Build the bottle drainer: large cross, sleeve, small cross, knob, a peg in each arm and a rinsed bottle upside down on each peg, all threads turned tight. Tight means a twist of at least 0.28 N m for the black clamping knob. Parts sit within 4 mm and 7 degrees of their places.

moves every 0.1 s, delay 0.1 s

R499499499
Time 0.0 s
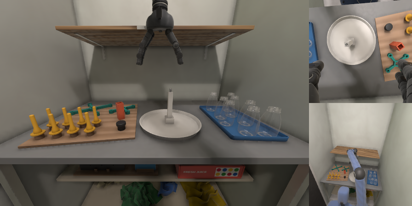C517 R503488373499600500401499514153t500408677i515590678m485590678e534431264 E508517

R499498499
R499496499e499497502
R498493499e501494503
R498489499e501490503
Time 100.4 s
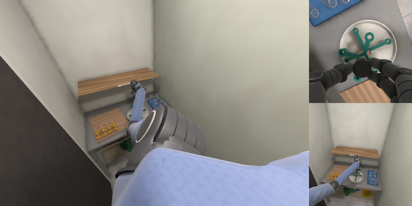C538 R444688492496599516502516401028t500475676i515526678m485525678e460657368 E423538

R457498486500495501500e490497498 B500500476
R458497485500495501500e491497499 B500500477
R458498484500495500500e492497498 B500500477
R459498484500495500500t500527488i500475490m500477491e492497499 B500500477
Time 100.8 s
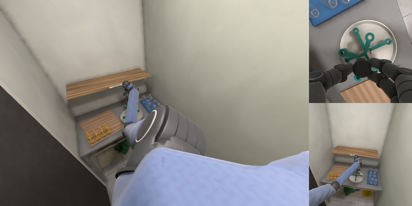C538 R422688485495599515511515402028t500475676i515526678m485525678e453656364 E423538

R461497484500496501500e492497499 B500500477
R463497484500496501500e492496499 B500500478
R464498483500496501500 B500500479
R466498483500496501500 B500500480
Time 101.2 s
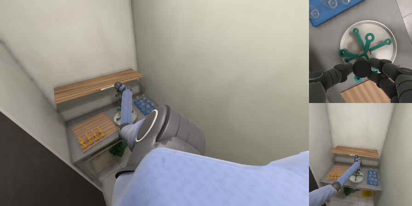C538 R404688479494599514517515403028t500475676i515526678m485525677e447655361 E423538

R468497484500496501500 B500500481
R470497484500496500500 B500500482
R473498485500496500500 B500500484
R475498486500497501500 B500500485
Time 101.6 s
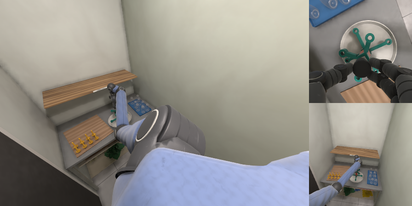C538 R391688473493599514522515404028t500475676i515526678m485525677e443655358 E423538

R477497487500497501500 B500500486
R480497488 B500500488
R483497488500498500500 B500500489
R485498489500498500500 B500500490
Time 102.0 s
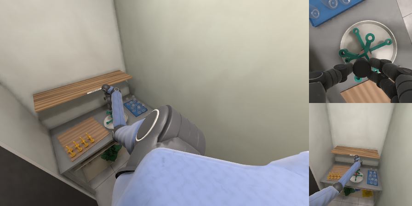C538 R381688468492599514526515405028t500475676i515526678m485525677e440654356 E423538

R487498491500498501500 B500500492
R490498493 B500500494
R494497494500499500500 B500500495
R497497496 B500500497
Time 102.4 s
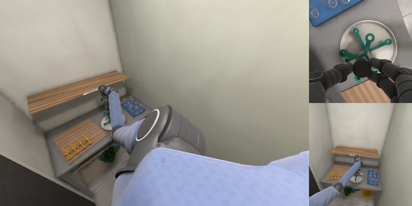C538 R375688464492599513528515405028t500475676i515526678m485525677e438654355 E423538

R499498497
R500498498
hold
hold
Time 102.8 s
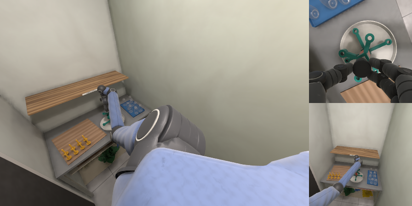C538 R374688464492599513529515405028t500475676i515526678m485525677e437654355 E423538

R500501501496500498500
R498504503493500496500
R497506504492500495500
R498505504492500495500
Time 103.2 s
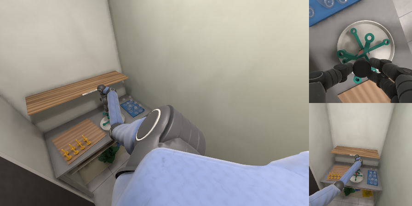C538 R373690465496600506530507405028t500475676i515526678m485525677e436650358 E423538

R499501502495500497500
hold
hold
hold
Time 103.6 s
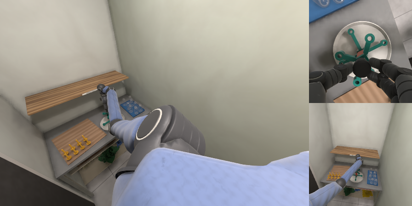C538 R372692465500600500530500405028t500475676i515526678m485525677e434645363 E423538

hold
hold
R499503497
R498508494499500499500
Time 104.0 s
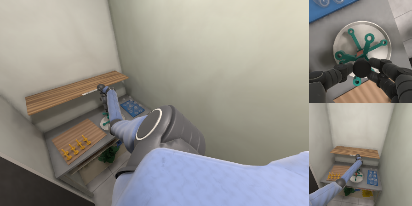C538 R372692466500600500530500404028t500475676i515526678m485525677e434645363 E423538

R498508495
R499506497
R501506498
R501508498
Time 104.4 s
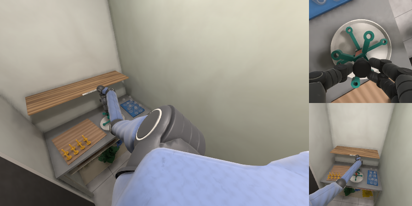C538 R371696464501600499530499404028t500475676i515526678m485525677e436645364 E423538

R501505499
R501502499
R500503499
hold
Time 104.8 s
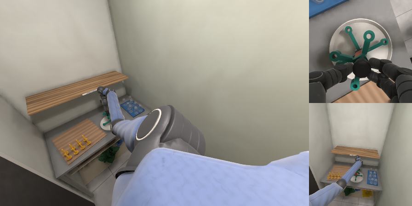C538 R371698465501600499530498404028t500475676i515526677m485525677e437646365 E423538

hold
R501503499501512501500
R502503499501527501500
R502502498501540501500t500528487i500476492m500478492
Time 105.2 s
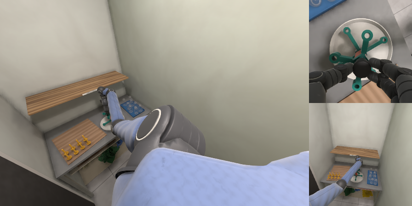C538 R371698465500600499517499401028t500475676i515526677m485525677e437646365 E423538

R502503498501549501500
R502503497501553500500
R502503497501554500500
R502503496501555500500
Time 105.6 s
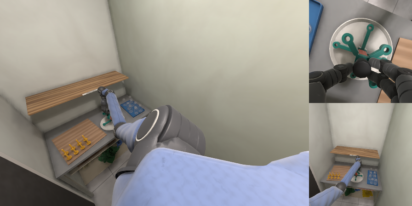C538 R372698465500600499446499416028t500475676i515526677m485525677e441651362 E423538

R502502496501554501500
R502503495500553501500
R501503495500554500500
R501503494500555500500
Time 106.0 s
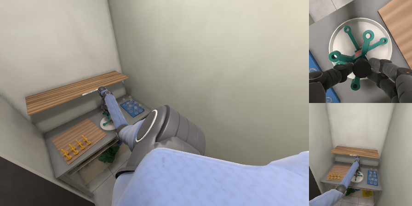C538 R373698465499600500402499482028t500475676i515526677m485525677e446656360 E423538

R500503494500555500500
R499503494500554500500
R499503494499554500500
R499503494499553500500
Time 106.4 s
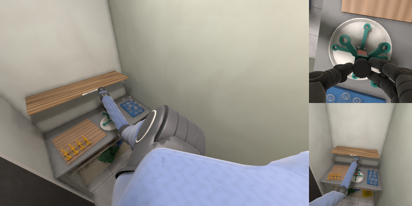C538 R372698464499600500427499569028t500475675i515526677m485525677e449657361 E423538

R498503494499554500500
R498503494499554500500
R497503495499555500500
R497503495499554500500
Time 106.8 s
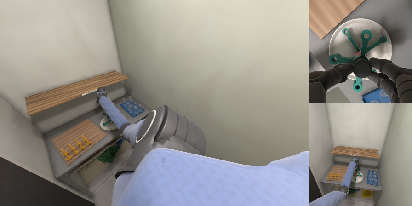C538 R372698463500600501492499600028t500476675i515527677m485525677e451656363 E423538

R497503496499553501500
R497503496499555501500
R497503497498554501500
R497503497498554501500
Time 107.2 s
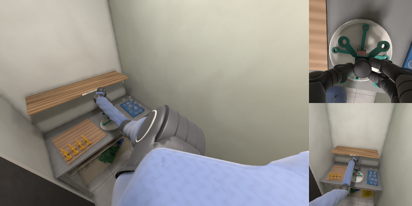C538 R371698464500600501575499566028t500476675i515527677m485525677e450651369 E423538

R497503497498554501500
R497503498498554501500
R498503498499553501500
R498503498499544501500e484487502
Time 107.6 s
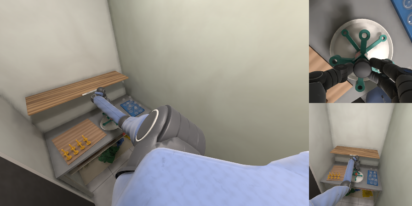C538 R371698464500600501600500502028t500476675i515527677m485526677e447646373 E423538

R498503498499533501500e488496496
R499503497499519501500
hold
hold
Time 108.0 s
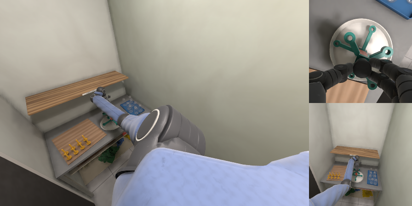C538 R371698465501600500592499461028t500476675i515527677m485526677e446642376 E423538

R499497496t500521492i500481495m500483495
R499493496t500507498i500493499m500494499
R498493496t500499500i500501500m500501500e496502495
R499493496500498502500t500498500i500502500m500502500e495503492
